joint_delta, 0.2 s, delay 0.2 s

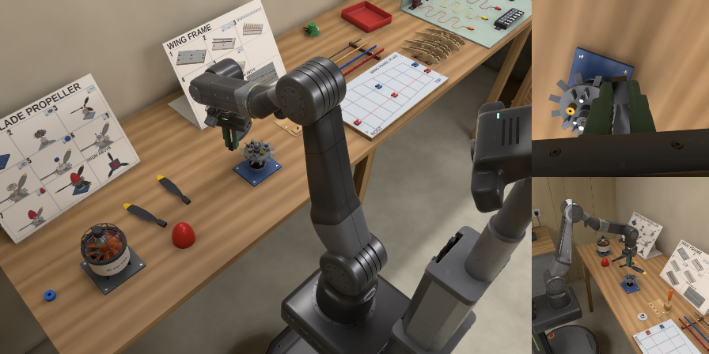R joints -1 29 80 0 73 67, 544 -52 141, -4 1 -100, 91 42 -4, 13. Torso joints 412. Base. Camera -211 548 1068, 48 -47 -75, -70 -72 0

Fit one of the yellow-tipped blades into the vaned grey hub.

R551475515500501697487
